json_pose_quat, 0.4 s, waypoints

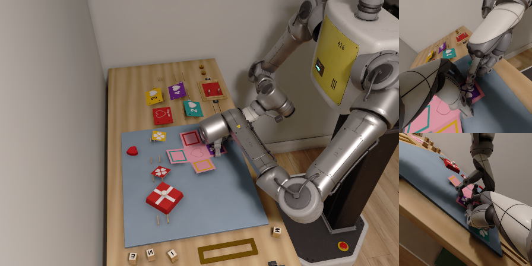R 418 -31 3, 21 3 -98, 97 14 21, 0, tips 27 85 102, 31 121 130, 6 44 70, -11 41 63. L 496 -5 14, -14 -1 -99, -6 100 -1, 30, tips 14 -19 123, 17 -85 125, 7 -47 80, -11 -43 71. Base. Camera 720 895 942, -13 -72 -68, -98 18 0
{"right": {"position": [0.418, -0.031, 0.003], "rotation": [0.068, 0.651, 0.752, 0.080], "gripper": 0.000, "thumb": [0.027, 0.085, 0.102], "index": [0.031, 0.121, 0.130], "middle": [0.006, 0.044, 0.070], "ring": [-0.011, 0.041, 0.063]}, "left": {"position": [0.496, -0.005, 0.014], "rotation": [0.070, 0.028, -0.997, 0.005], "gripper": 0.030, "thumb": [0.014, -0.019, 0.123], "index": [0.017, -0.085, 0.125], "middle": [0.007, -0.047, 0.080], "ring": [-0.011, -0.043, 0.071]}, "base": [0.000, 0.000, 0.000]}

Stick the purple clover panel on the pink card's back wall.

{"right": {"position": [0.419, -0.031, 0.003], "rotation": [0.048, 0.653, 0.754, 0.054], "index": [0.030, 0.116, 0.132], "middle": [0.006, 0.044, 0.069], "ring": [-0.010, 0.041, 0.064]}, "left": {"position": [0.496, -0.003, 0.014], "rotation": [0.071, 0.028, -0.997, 0.004], "gripper": 0.038, "thumb": [0.013, -0.013, 0.124], "index": [0.016, -0.087, 0.125], "middle": [0.007, -0.047, 0.081]}}
